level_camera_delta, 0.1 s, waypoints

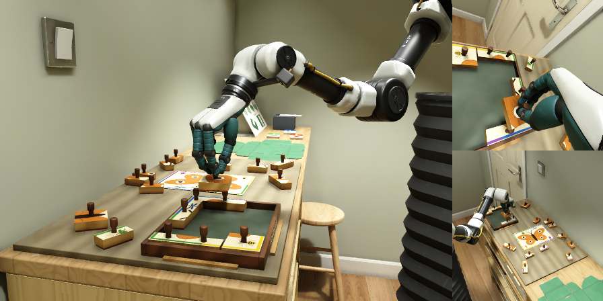R -17 168 708, -2 100 -3, -78 -4 -63, 3, tips 15 36 124, 24 54 126, 7 54 125, -10 43 56, -22 42 51. Base. Camera 277, 0 19 98, 100 -1 0

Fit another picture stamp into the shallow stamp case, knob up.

R498530490500501500497t501510497i498494497m500495497r500499500l501500501 B500500500
